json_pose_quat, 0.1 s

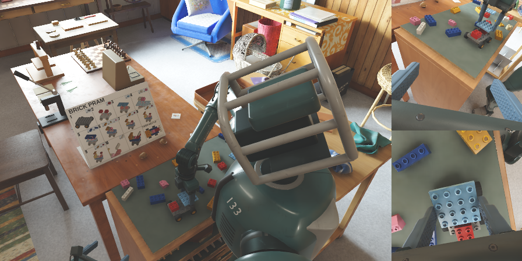R 266 -311 85, 1 0 -100, -55 83 0, 63. L 485 -21 149, -30 -84 -45, -94 34 0, 110. Base. Camera 169 450 1055, 6 -77 -64, -100 -7 -1
{"right": {"position": [0.266, -0.311, 0.085], "rotation": [0.004, -0.287, 0.958, 0.000], "gripper": 0.063}, "left": {"position": [0.485, -0.021, 0.149], "rotation": [0.430, 0.490, -0.696, 0.302], "gripper": 0.110}, "base": [0.000, 0.000, 0.000]}

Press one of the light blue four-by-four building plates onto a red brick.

{"right": {"position": [0.266, -0.311, 0.081], "rotation": [0.007, -0.291, 0.957, 0.000], "gripper": 0.054}}
